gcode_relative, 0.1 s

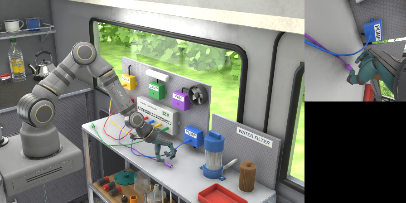R 472 -231 23, -8 -46 -88, 99 -16 0, 14, tips 14 21 90, 14 58 91, 5 36 62. Base. Camera -295 -1134 747, 57 74 -37, 79 -61 -1

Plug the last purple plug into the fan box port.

G91 G1 X-0.4 Y-0.9 Z-4.5 A0.0 B0.0 C0.0 S14.1
